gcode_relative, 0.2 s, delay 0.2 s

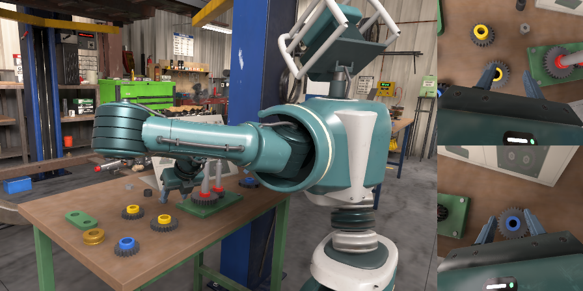R 438 -272 932, 55 20 -81, 35 -94 0, 58. L 411 182 948, 55 -20 -81, -34 -94 0, 56. Base. Camera -213 778 1305, 60 -77 -22, -78 -62 4

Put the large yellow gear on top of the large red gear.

T2 G91 G1 X1.5 Y2.8 Z-1.6
